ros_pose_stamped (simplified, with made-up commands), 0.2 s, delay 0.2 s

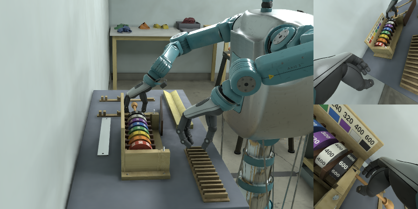R 496 -145 68, 0 0 -100, 100 3 0, 37, tips 15 21 125, 24 73 125, 6 73 125. L 350 424 204, 0 0 -100, -88 48 0, 24, tips 15 -27 124, 24 -66 125, 6 -67 126. Base. Camera 531 1236 601, -8 -94 -34, -100 8 3
right_pose: {position: {x: 0.4958, y: -0.1450, z: 0.0684}, orientation: {x: 0.697, y: 0.717, z: 0.000, w: 0.001}}
right_gripper: {position: 0.0375}
right_thumb: {thumb_x: 0.0151, thumb_y: 0.0208, thumb_z: 0.1247}
right_index: {index_x: 0.0240, index_y: 0.0733, index_z: 0.1253}
right_middle: {middle_x: 0.0063, middle_y: 0.0733, middle_z: 0.1251}
left_pose: {position: {x: 0.3499, y: 0.4236, z: 0.2037}, orientation: {x: 0.511, y: -0.859, z: 0.001, w: 0.002}}
left_gripper: {position: 0.0242}
left_thumb: {thumb_x: 0.0152, thumb_y: -0.0274, thumb_z: 0.1243}
left_index: {index_x: 0.0241, index_y: -0.0663, index_z: 0.1254}
left_middle: {middle_x: 0.0063, middle_y: -0.0668, middle_z: 0.1258}
base: {forward: 0.0000, left: 0.0000, turn_left: 0.000}

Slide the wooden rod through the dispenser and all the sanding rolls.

right_pose: {position: {x: 0.4958, y: -0.1536, z: 0.0674}, orientation: {x: 0.697, y: 0.717, z: 0.000, w: 0.001}}
right_gripper: {position: 0.0400}
right_thumb: {thumb_x: 0.0152, thumb_y: 0.0203, thumb_z: 0.1247}
right_index: {index_x: 0.0239, index_y: 0.0744, index_z: 0.1252}
right_middle: {middle_x: 0.0062, middle_y: 0.0745, middle_z: 0.1251}
left_pose: {position: {x: 0.3498, y: 0.4236, z: 0.2037}, orientation: {x: 0.511, y: -0.859, z: 0.001, w: 0.002}}
left_gripper: {position: 0.0240}
left_thumb: {thumb_x: 0.0153, thumb_y: -0.0277, thumb_z: 0.1243}
left_index: {index_x: 0.0241, index_y: -0.0662, index_z: 0.1253}
left_middle: {middle_x: 0.0063, middle_y: -0.0666, middle_z: 0.1257}
base: {forward: -0.0001, left: 0.0000, turn_left: 0.000}
